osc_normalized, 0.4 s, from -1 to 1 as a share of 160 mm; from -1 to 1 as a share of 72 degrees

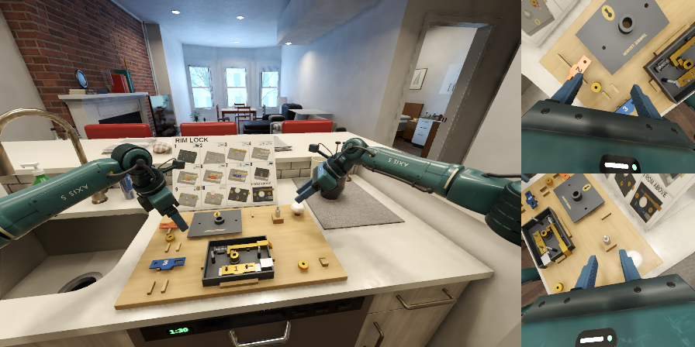R 619 -202 1047, 25 61 -76, 92 -39 0, 39. L 584 173 1021, 23 -21 -95, -82 -57 -7, 86. Base. Camera 121 -11 1359, 90 -11 -41, -13 -99 0

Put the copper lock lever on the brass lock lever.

[0.000, 0.000, 0.000, 0.000, 0.000, 0.000, 0.28, 0.224, 0.306, 0.021, 0.040, 0.037, -0.219, -0.57, 0.000, 0.000, 0.000]
